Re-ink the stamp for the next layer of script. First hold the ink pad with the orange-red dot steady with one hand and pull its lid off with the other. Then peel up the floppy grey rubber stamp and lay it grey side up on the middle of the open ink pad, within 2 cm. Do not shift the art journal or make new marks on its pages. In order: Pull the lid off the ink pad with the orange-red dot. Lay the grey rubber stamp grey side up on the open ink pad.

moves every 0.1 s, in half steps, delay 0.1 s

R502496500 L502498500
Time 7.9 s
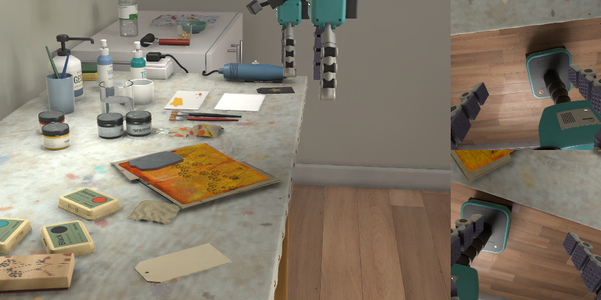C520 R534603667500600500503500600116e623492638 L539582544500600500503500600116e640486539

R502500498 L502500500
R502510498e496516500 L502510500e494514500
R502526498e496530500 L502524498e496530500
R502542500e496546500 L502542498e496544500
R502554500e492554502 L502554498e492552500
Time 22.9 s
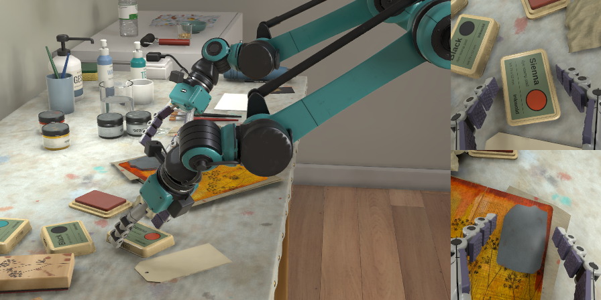C520 R461642650446571454435500576087e589559649 L460650556453578542566500575090e586556535

L512452572500500500460
L513470606500500500460
L515486624500500500460
L518496630500500502472
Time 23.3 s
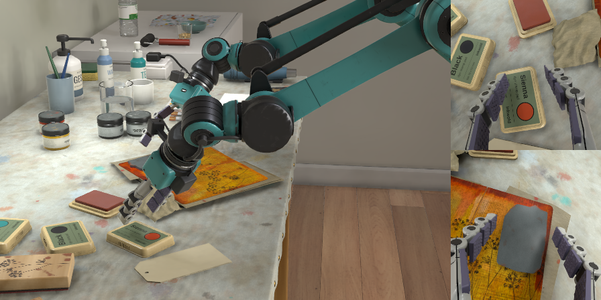C520 R461642650446571454435500576087e589559649 L461642565453578542566500575049e589552539

L517502624502500502483
L515516594
L510530560
L505538528
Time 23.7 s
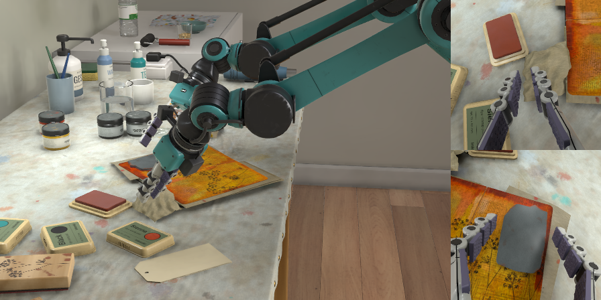C520 R461642650446571454435500576087e589559649 L463643585453578542566500575018e590552547

L502536510
L502524502
L502512500
hold
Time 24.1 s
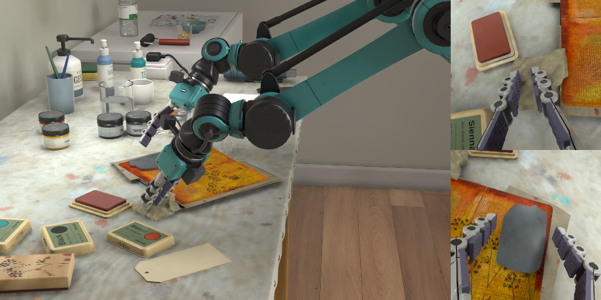C520 R461642650446571454435500576087e589559649 L464649589452577542566500575018e588554548

hold
hold
hold
hold
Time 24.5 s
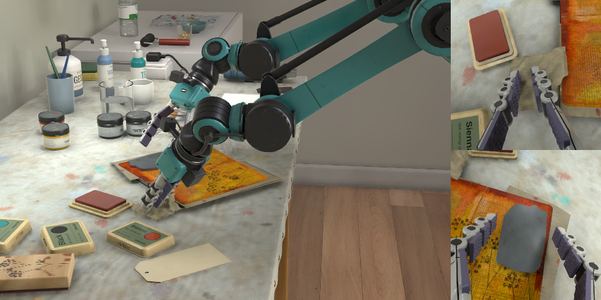C520 R461642650446571454435500576087e589559649 L464650589453577542566500575018e587555548

hold
L502496496
hold
hold
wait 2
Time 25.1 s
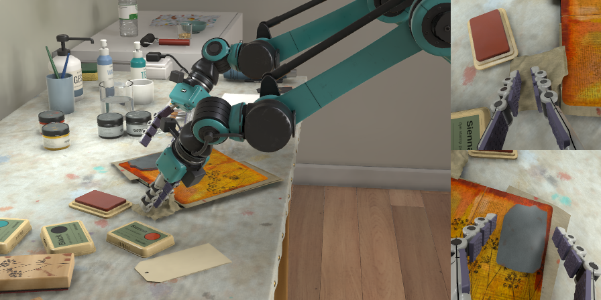C520 R461642650446571454435500576087e589559649 L464650589453577542566500575018e587555548

L502498498500498500500
L502498496500494500500
L500498490500482500500
L500498484500472500500
L499496480500462500500
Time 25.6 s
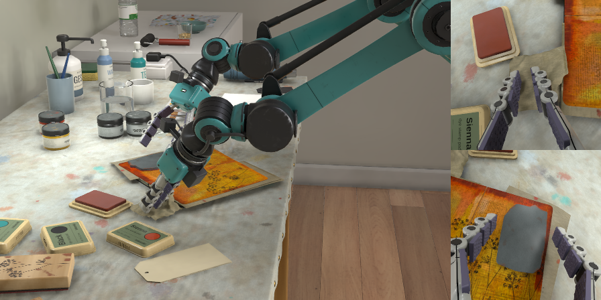C520 R461642650446571454435500576087e589559649 L464650588451577540562500578018e588554548

L499496476500456500500
L499496474500452500500
L501496476500452500500
L503496478500456500500
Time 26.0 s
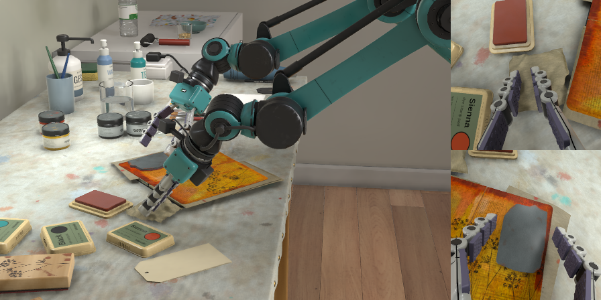C520 R461642650446571454435500576087e589559649 L463650584442578525538499592018e591551551

L504494482498464500500
L504486486498476502500
L506472492
L512450494500494500500
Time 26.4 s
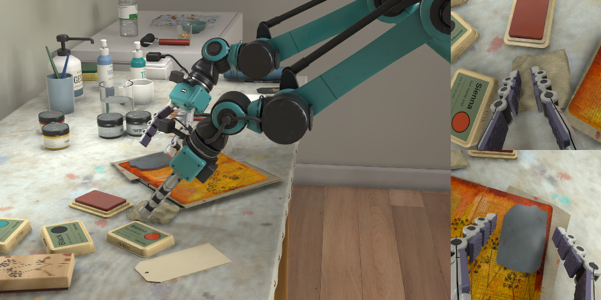C520 R461642650446571454435500576087e589559649 L463649582439578515523500597018e592550552

L520436493
L518446496
L512466496
hold
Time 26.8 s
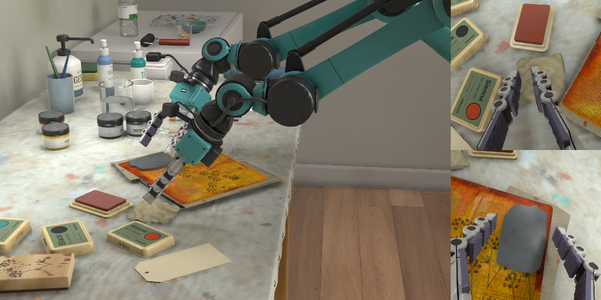C520 R461642650446571454435500576087e589559649 L466641581439578514522500598018e596546552

L502494498
hold
hold
R502508498 L518488486500500500508
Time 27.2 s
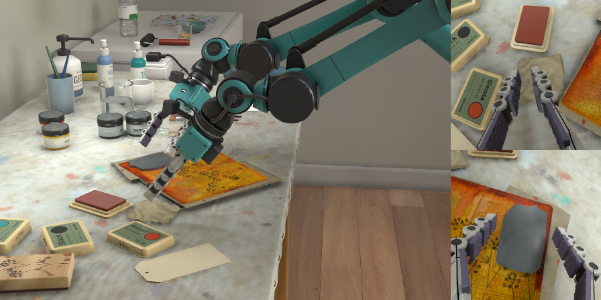C520 R461642650446571454435500576087e589559649 L466640581439578514522500598018e597545551

R500522500500498500500 L533478471500500500522
R500528500 L555466451
R502524498 L568458436500500500531
R502520498500498500500 L580452428
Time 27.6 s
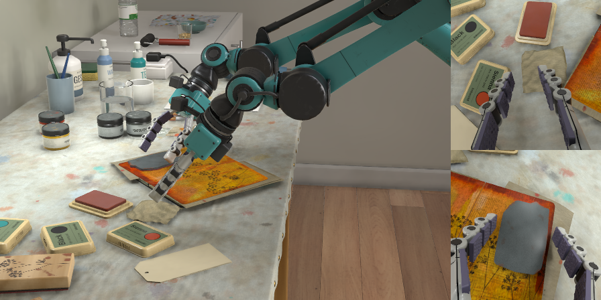C520 R460646650446571454435500576087e588561650 L471637576439578514522500598043e601541550

R502514498 L584450422500500500518
R502510498 L586448422
L586448422500500500517
R502502498 L584450424
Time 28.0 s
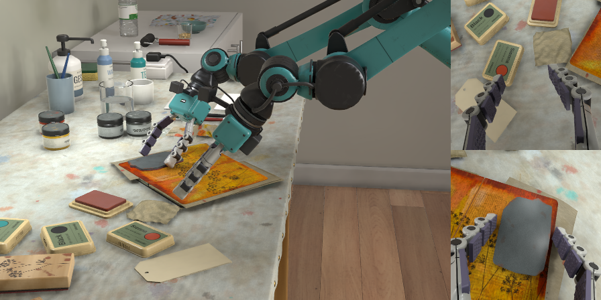C520 R460649650447570453434500575088e587563650 L485629564439578514522500598072e614532544

L580452428500500500510
L568460438
L555468451
L535480469
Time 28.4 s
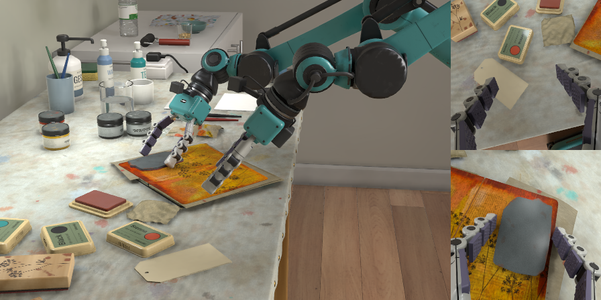C520 R460649650446570453434500575088e587563650 L498621552438578514522500598090e631525539

L518488484
hold
hold
hold
hold
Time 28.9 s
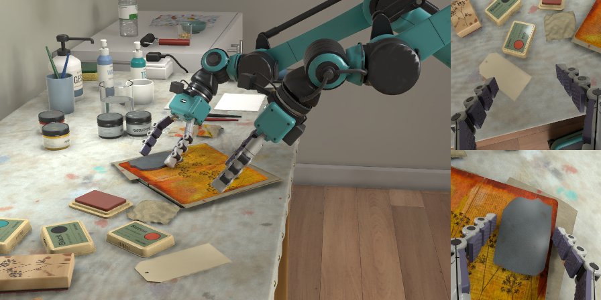C520 R460649650446570453434500575088e587563650 L500620550439578514522500598090e633525539

hold
L500498502
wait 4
R502502498500500500490
hold
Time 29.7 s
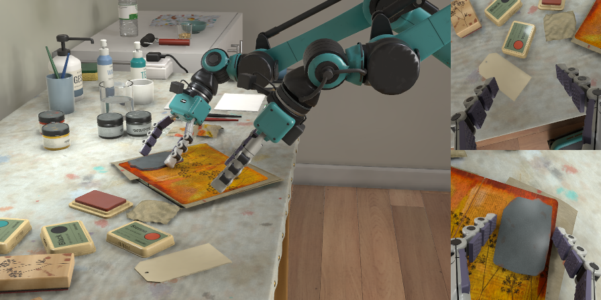C520 R460649650446570453434500575088e587563650 L500620550439578514522500598090e633525539

hold
hold
R500506498502500498496
hold
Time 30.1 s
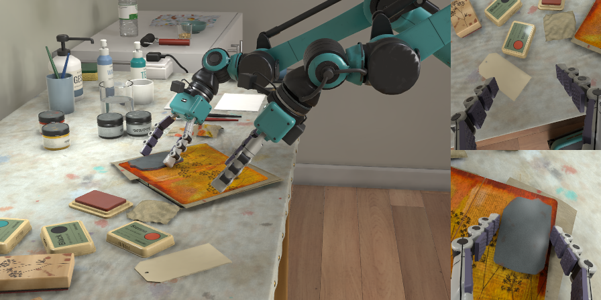C520 R461648650446570453434500575080e587563650 L500620550439578514522500598090e633525539

hold
R500504498
R500502498
hold
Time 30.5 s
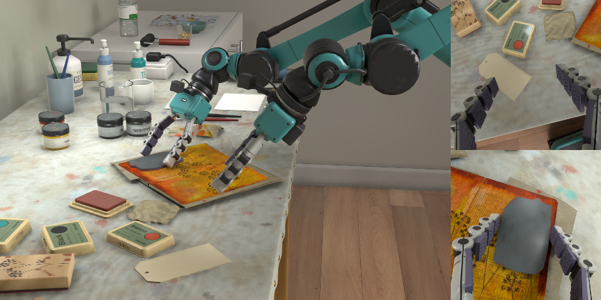C520 R461648650446570453434500575079e587563650 L500620550439578514522500598090e633525539

R500500498500500500496
R502498498500500500509
R502496500
R502494498
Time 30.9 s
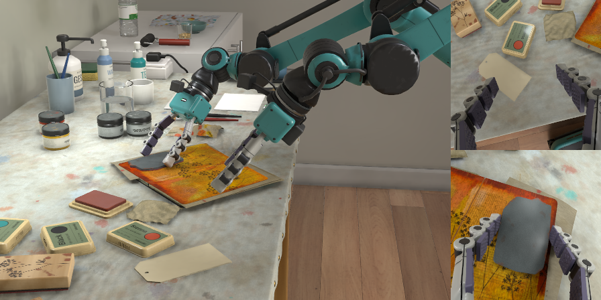C520 R461648650446570453434500575078e587563650 L500620550439578514522500598090e633525539

R502488498
R502478498
R502468500
R502458500
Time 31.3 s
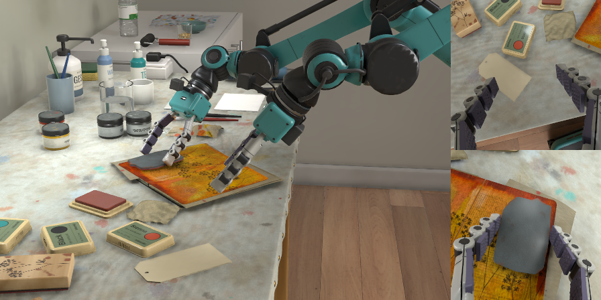C520 R461646650447571453434500575078e588561650 L500620550439578514522500598090e633525539

R502450500
R502448498
R502452498
R502466498
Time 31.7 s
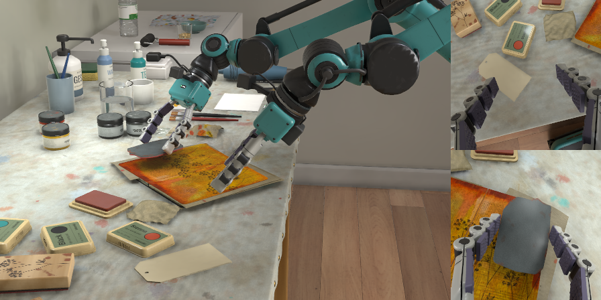C520 R461638650447571453434500575078e590558649 L500620550439578514522500598090e633525539

hold
hold
hold
hold
R496496484500510500500
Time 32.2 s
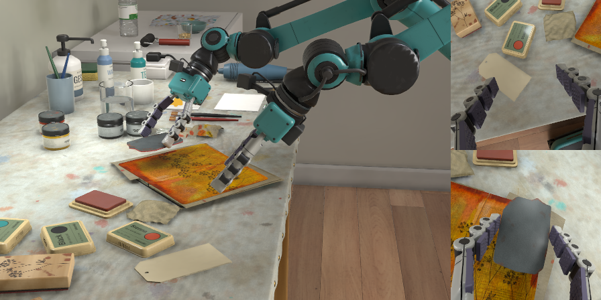C520 R461636650447571453434500575078e590558649 L500620550439578514522500598090e633525539

R489498468500520500500
R481500449500532500500
R476500437500540502500
R472500427500546502500
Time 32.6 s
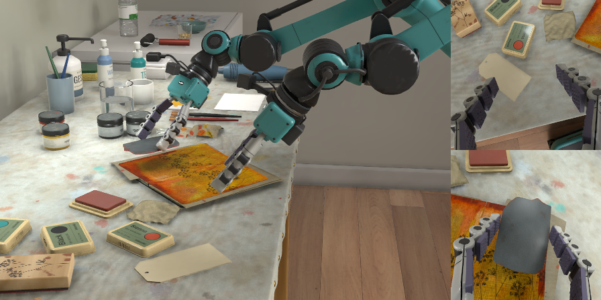C520 R458637645442571460444501583078e591556646 L500620550439578514522500598090e633525539

R470500423502550500500
R470500421502552500500
R470500421500552500500
R470500423500550502500
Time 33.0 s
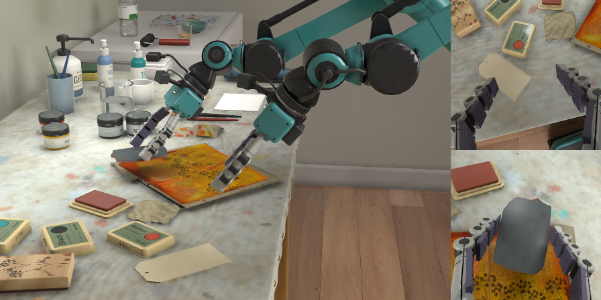C520 R453638633433571478469500595078e592552637 L500620550439578514522500598090e633525539

R470500423500550502500
R470500423500552502500
R470500421500552502500
R472500421500552502500
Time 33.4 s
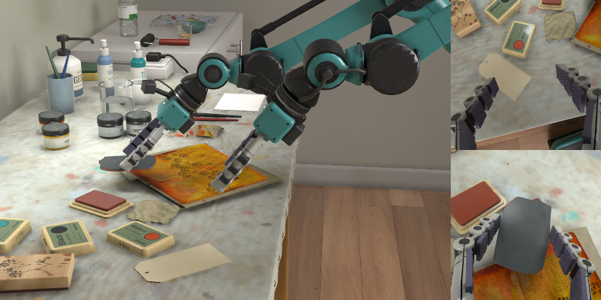C520 R448639621430571498497500600078e591553626 L500620550439578514522500598090e633525539

R472500423500552502500
R472500425500552502500
R470500425500552500500
R470502425500550500500
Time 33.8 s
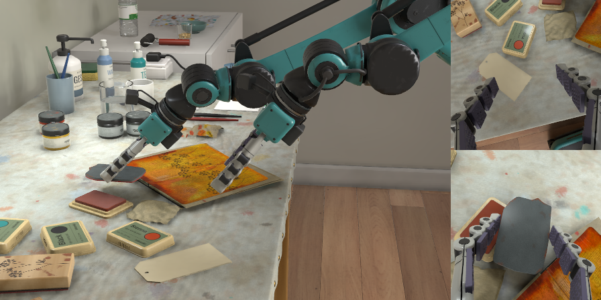C520 R443640608432571518525500597078e586560616 L500620550439578514522500598090e633525539

R474504427500548502500
R480514441500540502500
R487524456500530502500
R495532476500518502500
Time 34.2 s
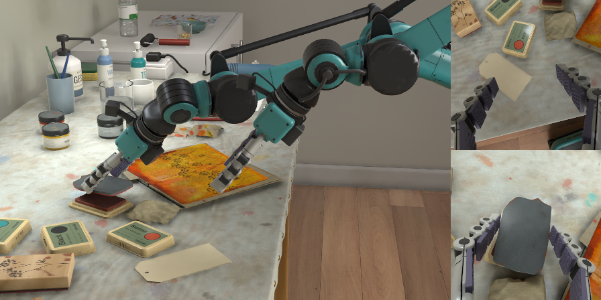C520 R438641597439571535549500587078e579576605 L500620550439578514522500598090e633525539

R500532490500508502514
R502522500
hold
hold
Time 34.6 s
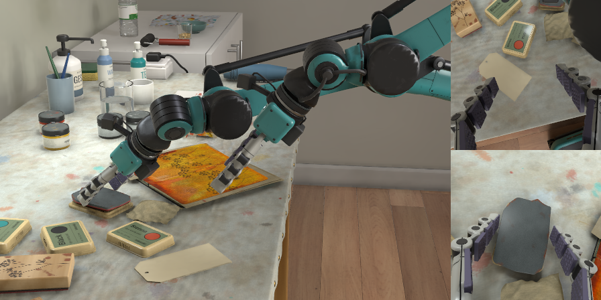C520 R437646594440571538554500584088e577586602 L500620550439578514522500598090e633525539

hold
hold
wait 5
R510476498
R522454495
